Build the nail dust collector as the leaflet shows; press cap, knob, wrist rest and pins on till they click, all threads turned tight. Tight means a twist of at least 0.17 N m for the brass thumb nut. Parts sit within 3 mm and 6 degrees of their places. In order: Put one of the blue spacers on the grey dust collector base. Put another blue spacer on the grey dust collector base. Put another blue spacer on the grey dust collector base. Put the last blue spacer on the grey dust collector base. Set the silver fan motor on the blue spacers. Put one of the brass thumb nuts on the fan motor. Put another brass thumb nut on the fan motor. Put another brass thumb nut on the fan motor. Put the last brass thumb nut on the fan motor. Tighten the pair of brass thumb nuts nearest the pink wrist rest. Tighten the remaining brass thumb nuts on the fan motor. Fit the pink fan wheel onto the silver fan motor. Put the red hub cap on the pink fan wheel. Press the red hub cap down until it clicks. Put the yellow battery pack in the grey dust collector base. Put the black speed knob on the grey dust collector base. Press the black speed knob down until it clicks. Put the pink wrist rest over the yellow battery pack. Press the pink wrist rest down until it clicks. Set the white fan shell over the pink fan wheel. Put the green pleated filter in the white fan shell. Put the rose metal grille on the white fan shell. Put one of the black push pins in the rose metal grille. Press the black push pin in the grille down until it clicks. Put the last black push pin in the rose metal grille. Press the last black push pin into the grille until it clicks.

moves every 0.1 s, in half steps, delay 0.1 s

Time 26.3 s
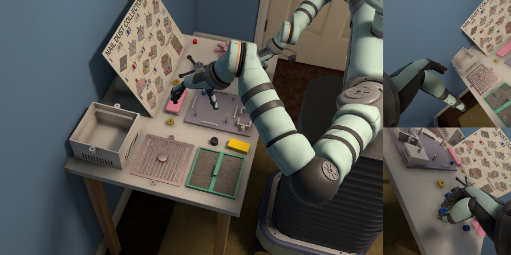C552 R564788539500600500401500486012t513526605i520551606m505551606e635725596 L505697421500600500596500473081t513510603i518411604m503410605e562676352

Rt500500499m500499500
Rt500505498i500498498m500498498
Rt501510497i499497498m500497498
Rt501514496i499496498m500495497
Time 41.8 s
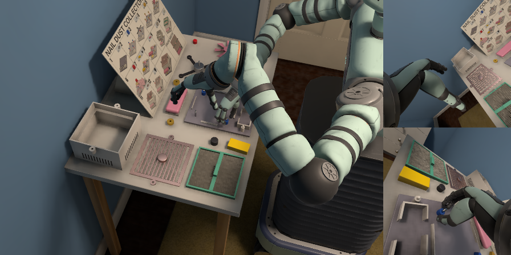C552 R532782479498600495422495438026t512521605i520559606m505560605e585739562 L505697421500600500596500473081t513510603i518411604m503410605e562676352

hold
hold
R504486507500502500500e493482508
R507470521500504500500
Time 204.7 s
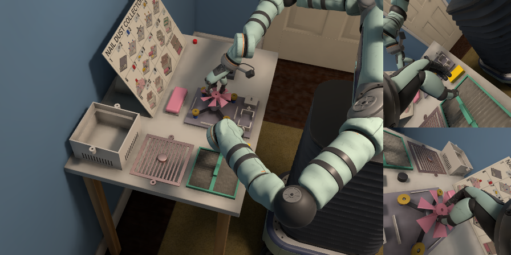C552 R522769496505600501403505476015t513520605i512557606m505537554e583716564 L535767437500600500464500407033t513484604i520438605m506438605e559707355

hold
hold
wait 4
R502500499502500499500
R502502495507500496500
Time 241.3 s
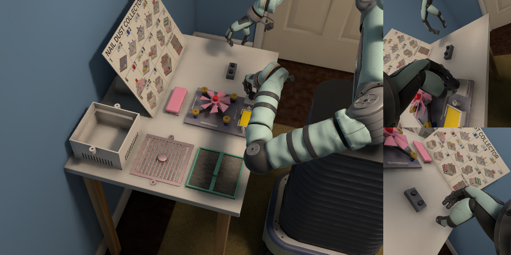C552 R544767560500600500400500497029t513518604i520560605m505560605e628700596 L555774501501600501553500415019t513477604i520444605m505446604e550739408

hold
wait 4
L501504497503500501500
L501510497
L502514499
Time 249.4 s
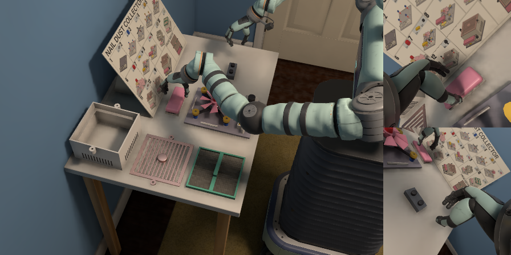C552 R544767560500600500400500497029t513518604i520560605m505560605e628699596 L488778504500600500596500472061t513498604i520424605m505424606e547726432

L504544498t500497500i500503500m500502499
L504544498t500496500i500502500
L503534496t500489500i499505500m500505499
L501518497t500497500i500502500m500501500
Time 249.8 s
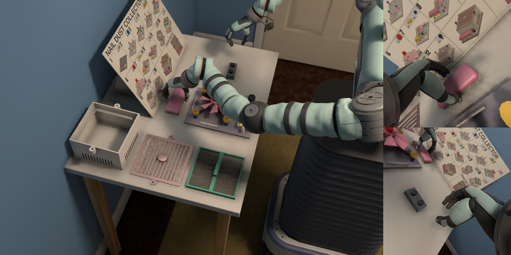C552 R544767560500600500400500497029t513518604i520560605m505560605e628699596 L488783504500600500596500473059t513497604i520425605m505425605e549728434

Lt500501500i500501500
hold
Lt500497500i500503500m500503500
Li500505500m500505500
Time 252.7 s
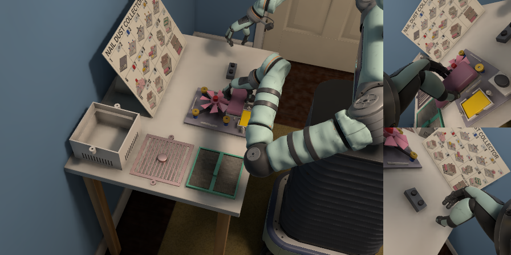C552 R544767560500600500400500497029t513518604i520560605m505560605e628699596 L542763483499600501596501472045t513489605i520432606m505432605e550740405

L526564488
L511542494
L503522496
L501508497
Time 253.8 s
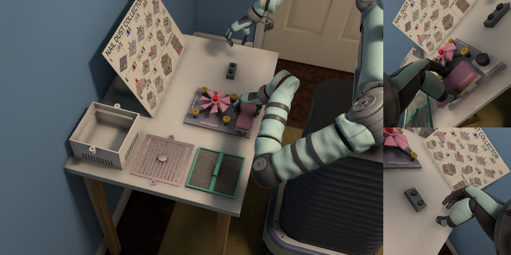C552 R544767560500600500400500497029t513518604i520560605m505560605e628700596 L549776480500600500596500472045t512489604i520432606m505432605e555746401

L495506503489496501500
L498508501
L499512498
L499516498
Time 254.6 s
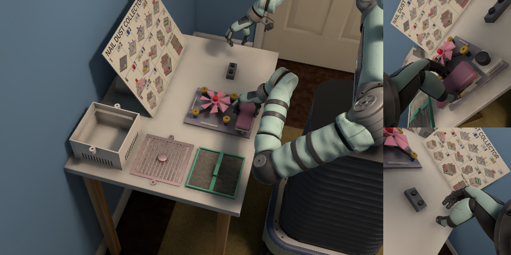C552 R544767560500600500400500497029t513518604i520560605m505560605e628700596 L548777481500600494597499474045t512490605i520433605m506433605e555747405

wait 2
L499502498t502485498i499506499m499505499
L499500498t501496500i500502500m500502500
Lt500501500i500499500m500499500
L499500498500500500500t500501500i500498500m500498500
Lt500501500i500498500m500498500
L501498497t500501500i500497500m500497500
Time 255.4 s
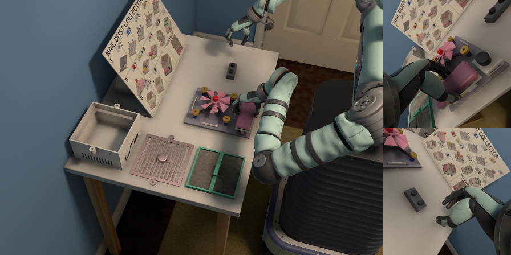C552 R544767560500600500400500497029t513518604i520560605m505560605e628700596 L548776481500600494597499474048t512493605i520432605m505432605e555746405

L501494497t500505500i500493500m500494500
L502490499t500506500i500493500m500493500
L502482499
L501476497t500502500
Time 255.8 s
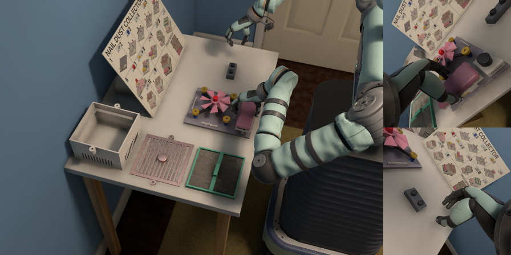C552 R544767560500600500400500497029t513518604i520560605m505560605e628699596 L548775481500600494597499474056t512496605i520427606m505428605e555746405

L501480497
L502488499t500499500
hold
L501500497
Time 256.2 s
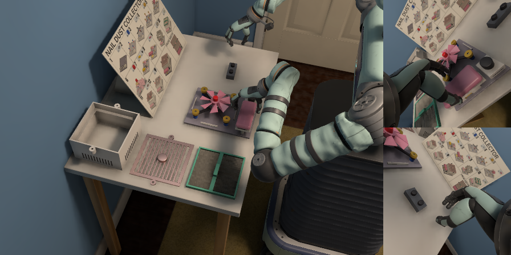C552 R544767560500600500400500497029t513518604i520560605m505560605e628699596 L548770481500600494597499474062t512499605i520424605m505424605e555746406

hold
hold
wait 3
L490504494
L480506493
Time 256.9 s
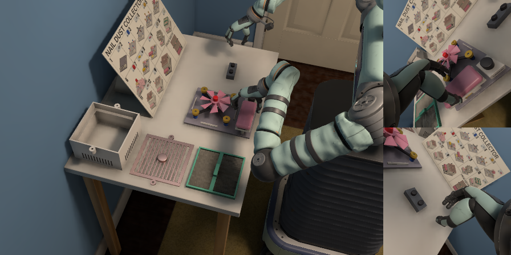C552 R544767560500600500400500497029t513518604i520560605m505560605e628699596 L548770481500600494597499474062t512498605i520424605m505424605e555746406

L479506491502488499500
L481506490503476501500
L485504492505468502500e508510514
L485502494505464502500
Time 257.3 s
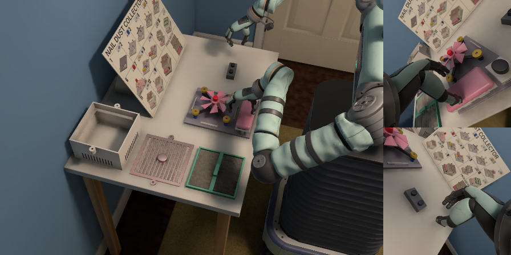C552 R544767560500600500400500497029t513518604i520560605m505560605e628700596 L543771479500600496599499486062t512498605i520424605m505424605e555746405

L485504492505464502500
L485506492505466502500
L487508493503476501500
L493512495501488502500
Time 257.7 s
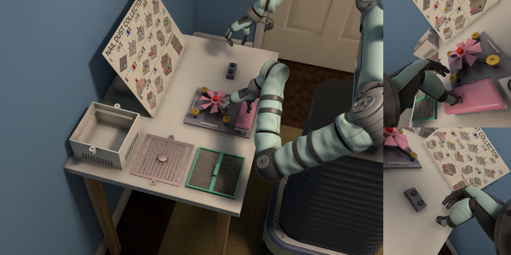C552 R544767560500600500400500497029t513518604i520560605m505560605e628700596 L540772478501600500599499512062t512498605i520424605m505424605e559750409

L496514497
L499514498
L501512497500500500500
L503516496t501499500
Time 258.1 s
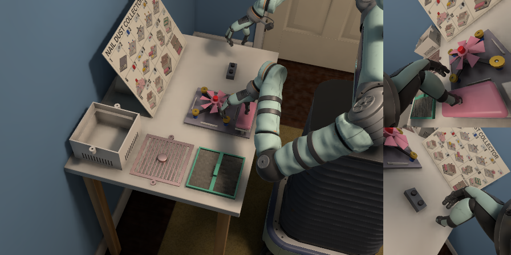C552 R544767560500600500400500497029t513518604i520560605m505560605e628699596 L539774478500600500599500515062t512499604i520424605m505424605e559751409

L503520496
L504524498t501498500
L504524498
hold
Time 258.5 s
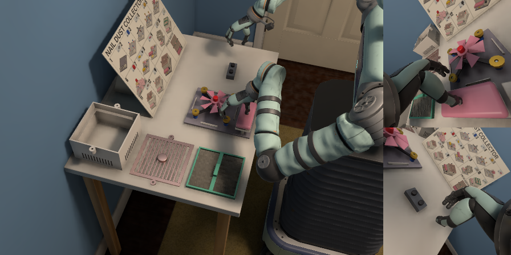C552 R545767560500600500400500497029t513518604i520560605m505560605e628700596 L539774478502600501599498515063t512500604i520424605m505424605e559750409

Lt502497501
hold
L503518496t503496501
L505510497
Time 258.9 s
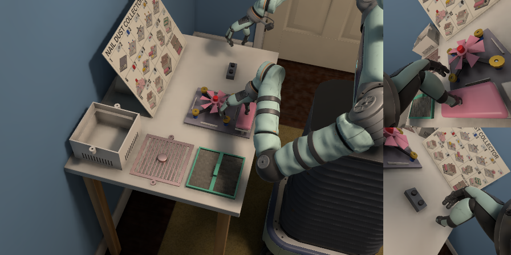C552 R544767560500600500400500497029t513518604i520560605m505560605e628700596 L538774478503600501599497515064t511500604i520424605m505424605e559750409

L505498497t503495501
L504492498t503495501e501500506
L502486499t501497501e499496507
Lt499501500e500498504
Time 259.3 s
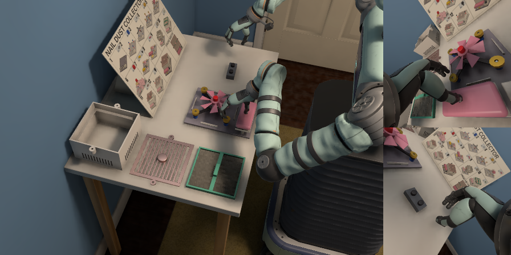C552 R544767560500600500400500497029t513518604i520560605m505560605e628700596 L539773478501600500599499515059t514496605i520424605m505424605e559751409

hold
Lt499503499
hold
L498502496t499499500i500502500m500503501
L484498491501502502500t499493500i500508500m500509500
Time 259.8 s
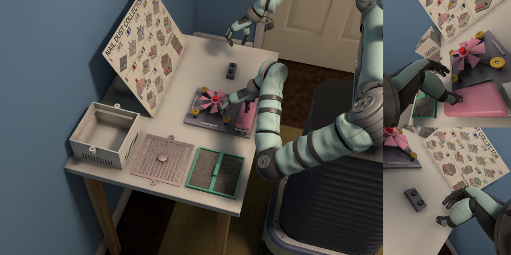C552 R544767560500600500400500497029t513518604i520560605m505560605e628699596 L539772478500600500599500515061t513498605i520424605m505424605e560751410

L463496486500506504500t500488500i500511500m500512500
L435492476499510507500t500489500i500511500m500512500
L410486469501514511500t500490500i500512500m500511500
L400484466502516512500t500490500i500505500m500505500
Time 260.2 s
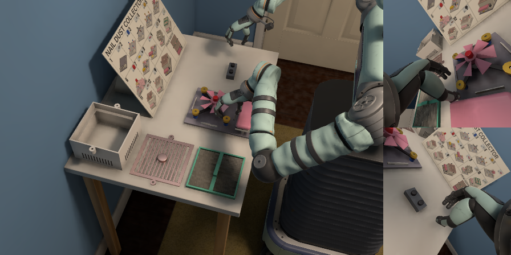C552 R544767560500600500400500497029t513518604i520560605m505560605e628699596 L533771476498600500599502512045t513490605i520432606m505433605e554745404

L399484464502516512500t500497500i500506500m500505500
L400484463502516512500t500497500e476444452
L401484465502516512500e480448459
L400484466502516512500t500491498i499505499m500504499e485454465
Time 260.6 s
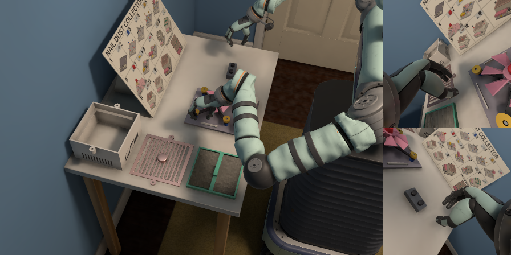C552 R544767560500600500400500497029t513518604i520560605m505560605e628699596 L507767468488599501599512499027t513482605i520442606m505442605e547733393

L400486466502514512500t500498500i500501500m500501500e489460472
L399486464502514512500i500499500m500499500
L399486464502516512500
L401486465502516512500
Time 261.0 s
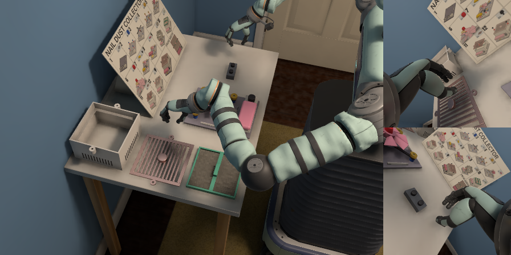C552 R544767560500600500400500497029t513518604i520560605m505560605e628699596 L484763461480598504597521488022t513478604i520444605m505444605e545724386

L401486465502514512500
L404490466503514510500
L413496470503514510500
L440506478502510508500
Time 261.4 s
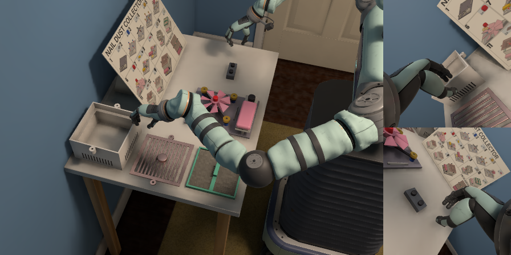C552 R544767560500600500400500497029t513518604i520560605m505560605e628699596 L465760455473596507594528478024t513479605i520442605m505442605e543719387

L467512486501504506500
L487510493
hold
hold
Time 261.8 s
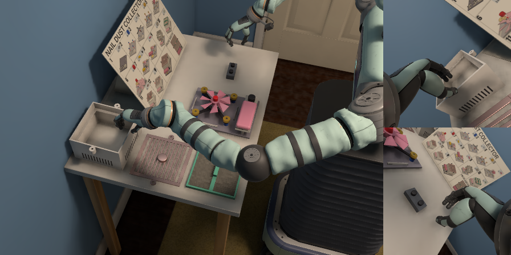C552 R544767560500600500400500497029t513518604i520560605m505560605e628699596 L453761450469595509590532472024t513479605i520442605m505442605e542718390

hold
hold
L503504501
hold
L504502500
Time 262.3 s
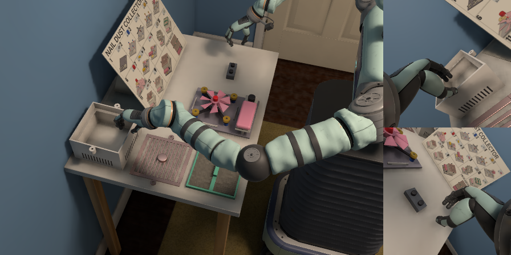C552 R544767560500600500400500497029t513518604i520560605m505560605e628699596 L452761451469595509590533473024t513479605i520442605m505442605e542718390

hold
hold
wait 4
L502524499500502500500
L503544496t500496500i500503500m500503500
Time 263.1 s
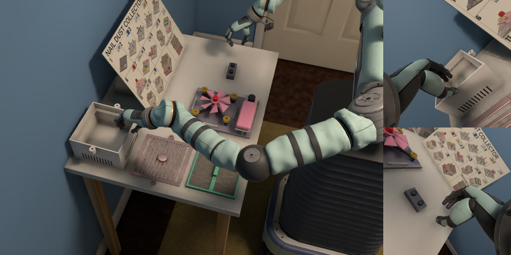C552 R544767560500600500400500497029t513518604i520560605m505560605e628699596 L453761451469595509590533473024t513479605i520442605m505442605e542718390

L504544498t500494500i500506500m500505500
L502532499m500505500
L502518499t500495500i500505500m500505500
Lt500494498i499504499m500503499
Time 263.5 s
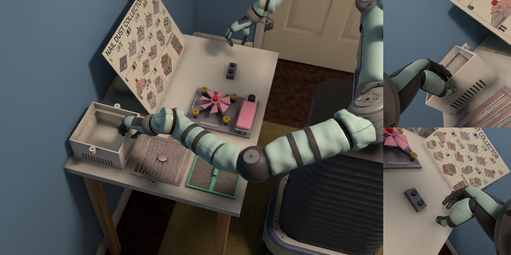C552 R544767560500600500400500497029t513518604i520560605m505560605e628699596 L453770451469595510590533472015t513474605i520447606m505446605e543722392

L504502498t502481493i498510497m499509496
Lt500497500i500503500m500504500
Lt500505501i501503501m500503501
Lt501494498i500504499m500502499
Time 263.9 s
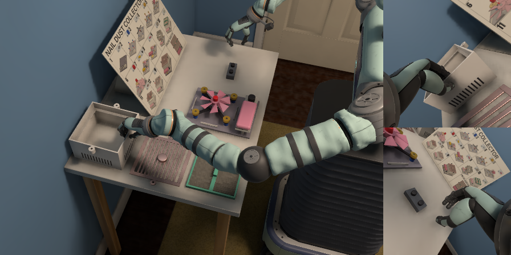C552 R544767560500600500400500497029t513518604i520560605m505560605e628699596 L453771451469595510590533472001t513466602i519453604m505452603e543723392

Lt504472484i497514493m499513492
Lt508457466i495522486m498521485
Lt508459464i495524485m499521485
Lt508460465i495526484m499523484
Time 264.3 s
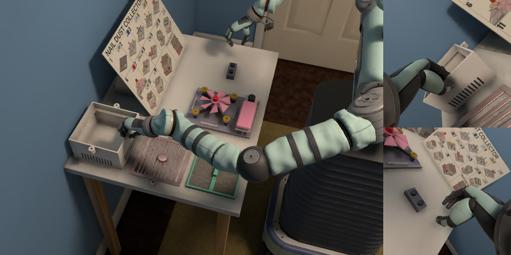C552 R544767560500600500400500497029t513518604i520560605m505560605e628699596 L453771451469595510590532472000t513464602i519454604m504454603e543723392

Lt508461466i495526483
L502500499
Le495490503
hold
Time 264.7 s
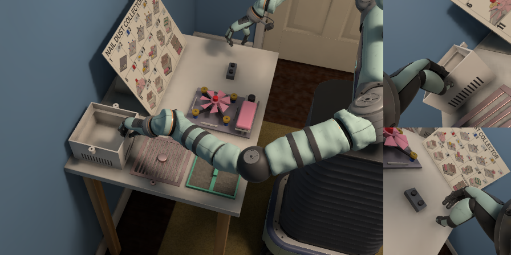C552 R544767560500600500400500497029t513518604i520560605m505560605e628699596 L453771451469595510590533472000t513463601i519454605m505454604e543723392

hold
L502488499
L502476499
L504460498
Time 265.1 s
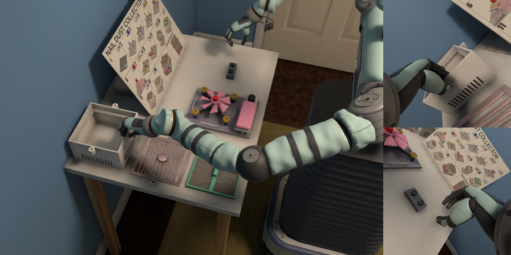C552 R544767560500600500400500497029t513518604i520560605m505560605e628699596 L453770451469595510590533472000t514463601i519454605m505454604e542722391

L504452498
L504460498
L502472499t507462468i494527483m498524483
L502486499
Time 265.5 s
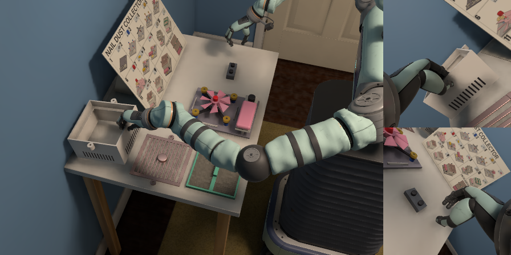C552 R544767560500600500400500497029t513518604i520560605m505560605e628699596 L453761450469595509590532472000t514462601i519453605m505453604e542718389

hold
hold
hold
hold
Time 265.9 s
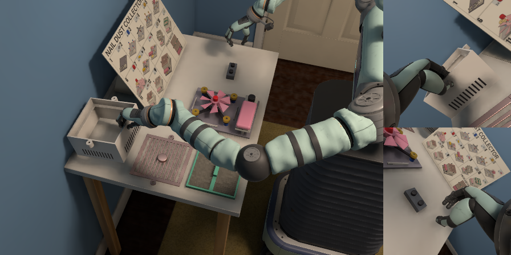C552 R544767560500600500400500497029t513518604i520560605m505560605e628699596 L453759451469595510590532472000t514463601i520454605m505453604e541717389

hold
Lm498524481
L502498499
hold
hold
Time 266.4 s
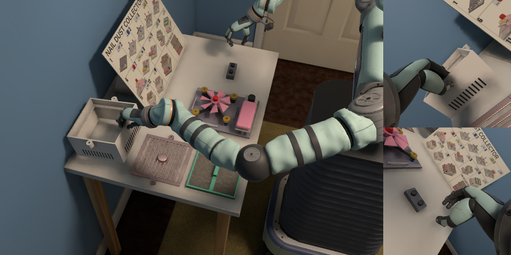C552 R544767560500600500400500497029t513518604i520560605m505560605e628699596 L453759451469595510590532472000t514463601i520454605m505453604e541717389

hold
L511484496
L526472493502500504500
L553470485
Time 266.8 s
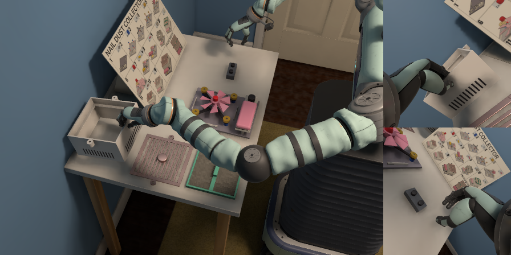C552 R544767560500600500400500497029t513518604i520560605m505560605e628699596 L454757450469595510590532472000t514463601i520454605m505454604e541716388

L582474478500500504500
L595478478501500506500e530492429
L600480487
L600484505502500504500t506462469
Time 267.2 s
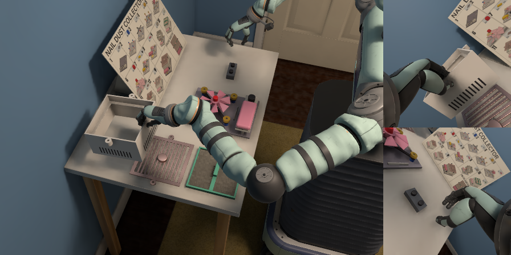C552 R544767560500600500400500497029t513518604i520560605m505560605e628699596 L471751446466593510589536472000t514463601i520454605m505454604e547715374

L598490522500500504500
L594492535500500504500
L592494543502500504500
L592498548502500504500e496526522
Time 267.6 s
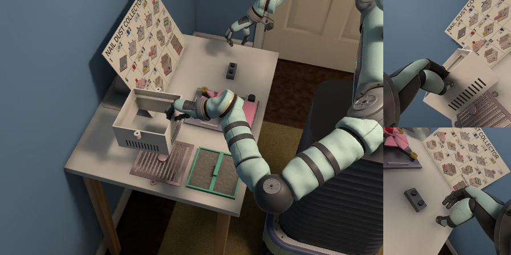C552 R544767560500600500400500497029t513518604i520560605m505560605e628700596 L492749452463592511588539473000t513463601i520454605m505453604e551718368

L589498552501502506500
L587498555
L586500558502500504500
L584502559501500506500e495552571
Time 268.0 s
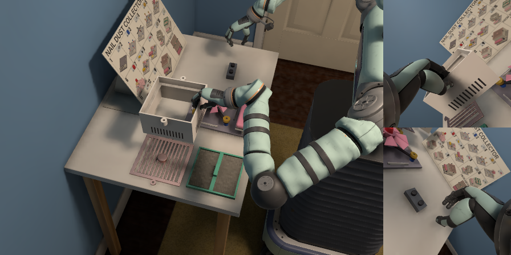C552 R544767560500600500400500497029t513518604i520560605m505560605e628699596 L511748463460591512587542472000t513463601i520454605m505453604e550726375

L584500562501500506500e500554580
L582500563t507463470m498525480e509558588
L581500561500500504500e520560591
L577502558501500506500e528556589
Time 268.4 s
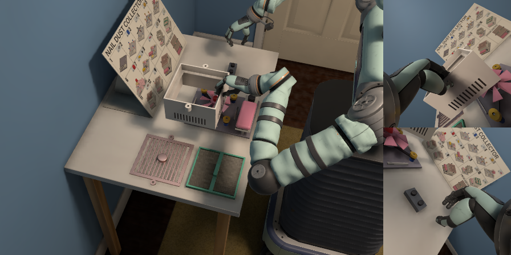C552 R544767560500600500400500497029t513518604i520560605m505560605e628699596 L529748477457590512585544473000t513463601i520454605m505454604e551739392

L571502550503500505500e533548582
L552500538502500504500e526532561
L532500521e517516539
L515500508
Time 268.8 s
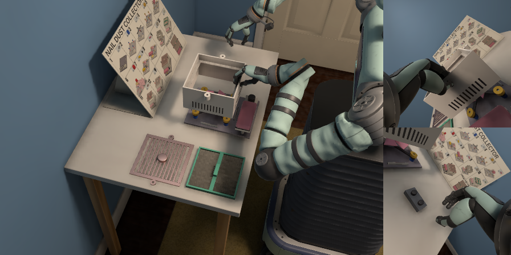C552 R544767560500600500400500497029t513518604i520560605m505560605e628700596 L542748488455588513584547473000t514463601i520454605m505454604e558750409

L505502502501500502500
hold
L501500497
hold
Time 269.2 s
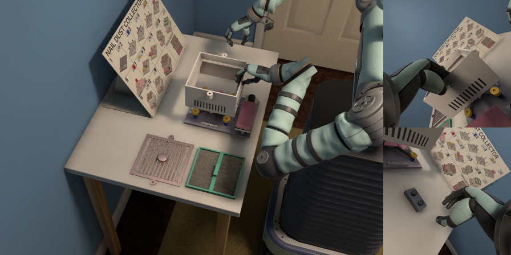C552 R544767560500600500400500497029t513518604i520560605m505560605e628700596 L543748488455588513584547473000t514463601i520454605m505454604e559751412

hold
Lt506463471i494527482
L500502496
hold
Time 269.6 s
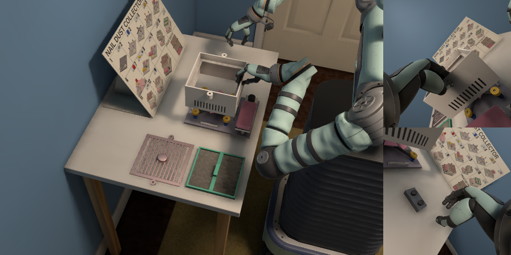C552 R544767560500600500400500497029t513518604i520560605m505560605e628700596 L543748488455588513584547473000t513463601i520454605m505454604e559751411

hold
hold
hold
hold
hold
